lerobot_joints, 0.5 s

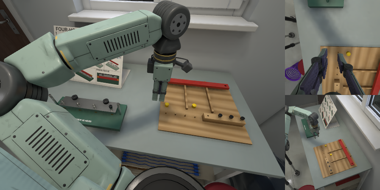R joints -89 112 64 122 57 99 32, 548 120 168, -1 0 -100, 96 29 -1, 24. Torso joints 555. Base. Camera 228 35 505, 62 30 -73, 43 -90 0
{"j1.pos": -88.8, "j2.pos": 111.9, "j3.pos": 64.0, "j4.pos": 122.2, "j5.pos": 57.1, "j6.pos": 99.1, "j7.pos": 32.3, "grip.pos": 20, "t1.pos": 555.4, "forward.pos": 0.0, "left.pos": 0.0, "turn_left.pos": 0.0}

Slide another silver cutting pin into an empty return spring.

{"j1.pos": -66.7, "j2.pos": 113.3, "j3.pos": 67.5, "j4.pos": 118.0, "j5.pos": 58.2, "j6.pos": 97.4, "j7.pos": 15.2, "grip.pos": 20, "t1.pos": 554.2, "forward.pos": -0.2, "left.pos": 0.1, "turn_left.pos": 0.0}
